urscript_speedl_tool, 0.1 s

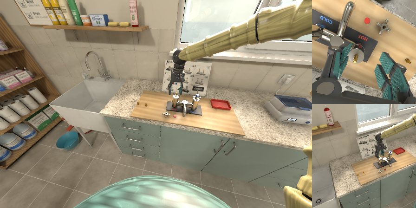R 136 423 613, 0 100 -1, -100 0 6, 62. Base. Camera 611, 0 66 75, 100 0 0

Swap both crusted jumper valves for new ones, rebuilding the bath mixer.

speedl(in_tool([-0.081, -0.045, 0.009, 0.02, -0.07, 0.61]), a=5)
rq_move(113)
set_base([0.000, 0.000, 0.00])
